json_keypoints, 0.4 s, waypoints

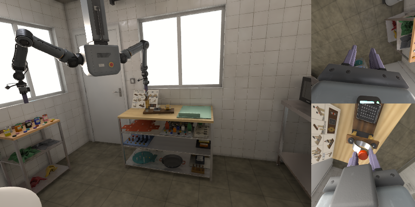R 128 -611 318, 0 0 -100, -91 40 0, 34. L 169 620 416, 0 0 -100, 100 0 0, 40. Base. Camera -1509 650 655, 73 -63 -25, -66 -75 -7
{"right": {"points": [128.1, -610.5, 438.2, 152.5, -621.8, 318.1, 103.0, -599.9, 318.2]}, "left": {"points": [169.2, 619.3, 536.0, 199.1, 619.5, 416.0, 139.1, 619.5, 416.0]}, "base": [0.0, 0.0, 0.000]}

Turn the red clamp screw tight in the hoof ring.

{"right": {"points": [127.5, -611.7, 438.0, 148.1, -616.1, 318.0, 107.1, -606.2, 318.0]}, "left": {"points": [169.1, 619.3, 536.0, 199.0, 619.4, 416.0, 139.0, 619.5, 416.0]}, "base": [-0.2, -0.2, 0.000]}
